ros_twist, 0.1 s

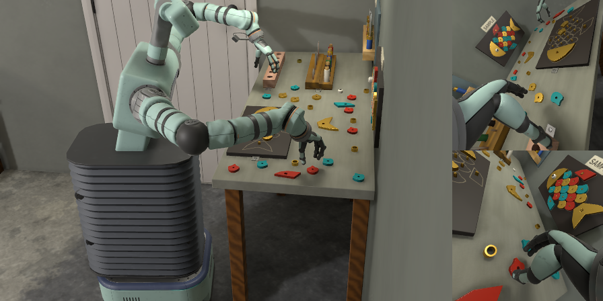R 608 -292 43, -1 1 -100, 79 62 0, 39, tips 12 14 105, 18 65 105, 4 65 106. L 480 319 104, 0 0 -100, -76 65 0, 81, tips 13 10 103, 18 -89 104, 3 -90 105. Base. Camera 474 -1716 897, -7 86 -50, 100 5 -6

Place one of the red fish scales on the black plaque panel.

right_twist: {linear: {x: 0.021, y: -0.028, z: -0.031}, angular: {x: 0.00, y: 0.00, z: 0.00}}
right_gripper: {position: 0.039}
right_thumb: {thumb_x: 0.000, thumb_y: 0.000, thumb_z: 0.000}
right_index: {index_x: 0.000, index_y: 0.000, index_z: 0.000}
right_middle: {middle_x: 0.000, middle_y: 0.000, middle_z: 0.000}
left_twist: {linear: {x: 0.000, y: 0.000, z: 0.000}, angular: {x: 0.00, y: 0.00, z: 0.00}}
left_gripper: {position: 0.081}
left_thumb: {thumb_x: 0.000, thumb_y: 0.000, thumb_z: 0.000}
left_index: {index_x: 0.000, index_y: 0.000, index_z: 0.000}
left_middle: {middle_x: 0.000, middle_y: 0.000, middle_z: 0.000}
cmd_vel: {linear: {x: 0.000, y: 0.000}, angular: {z: 0.00}}
